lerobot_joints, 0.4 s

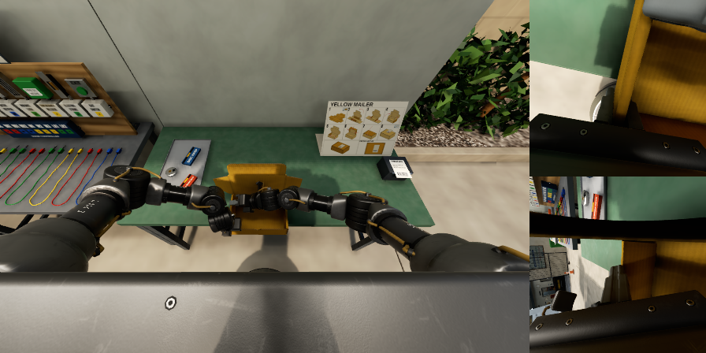R joints 41 10 -86 75 -16 -10 110, 462 141 94, 20 80 -56, 25 -59 -77, 0. L joints 56 22 -111 99 -55 -46 -20, 375 148 20, 18 0 -98, -1 -100 0, 13. Torso joints 907. Base. Head 0 56. Camera 119 -1 811, 56 0 -83, 0 -100 0
{"right_j1.pos": 41.1, "right_j2.pos": 9.6, "right_j3.pos": -86.0, "right_j4.pos": 75.1, "right_j5.pos": -16.3, "right_j6.pos": -10.1, "right_j7.pos": 110.2, "right_grip.pos": 0, "left_j1.pos": 56.0, "left_j2.pos": 21.6, "left_j3.pos": -111.3, "left_j4.pos": 98.6, "left_j5.pos": -55.2, "left_j6.pos": -45.7, "left_j7.pos": -20.1, "left_grip.pos": 12, "t1.pos": 906.6, "forward.pos": 0.0, "left.pos": 0.0, "turn_left.pos": 0.0, "pan.pos": -0.1, "tilt.pos": 56.0}

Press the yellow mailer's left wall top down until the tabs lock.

{"right_j1.pos": 41.0, "right_j2.pos": 8.9, "right_j3.pos": -86.3, "right_j4.pos": 73.7, "right_j5.pos": -16.7, "right_j6.pos": -10.3, "right_j7.pos": 110.1, "right_grip.pos": 0, "left_j1.pos": 56.0, "left_j2.pos": 21.4, "left_j3.pos": -111.2, "left_j4.pos": 98.4, "left_j5.pos": -55.3, "left_j6.pos": -45.5, "left_j7.pos": -20.1, "left_grip.pos": 15, "t1.pos": 906.1, "forward.pos": 0.0, "left.pos": 0.0, "turn_left.pos": 0.0, "pan.pos": 0.0, "tilt.pos": 56.0}
